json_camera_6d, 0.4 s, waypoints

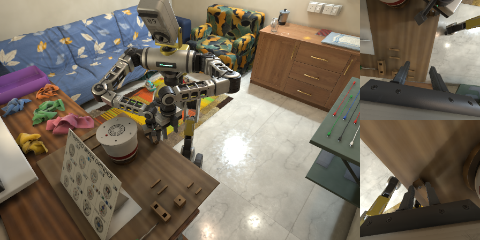R -145 115 1214, 4 74 67, -91 30 -28, 30. L -43 60 961, 4 74 67, 75 -46 47, 51. Base. Camera 927, -3 -75 -67
{"right": {"position": [-0.145, 0.115, 1.214], "rotation": [0.405, 0.598, -0.692, -0.914, 0.297, -0.277], "gripper": 0.030}, "left": {"position": [-0.043, 0.060, 0.961], "rotation": [-0.657, -0.486, 0.577, 0.753, -0.459, 0.471], "gripper": 0.051}, "base": [0.000, 0.000, 0.000]}

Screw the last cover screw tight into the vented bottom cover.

{"right": {"position": [-0.144, 0.116, 1.214], "rotation": [0.405, 0.600, -0.690, -0.914, 0.288, -0.285], "gripper": 0.003}, "left": {"position": [-0.043, 0.060, 0.961], "rotation": [-0.657, -0.486, 0.577, 0.753, -0.459, 0.471], "gripper": 0.051}, "base": [0.000, 0.000, 0.000]}
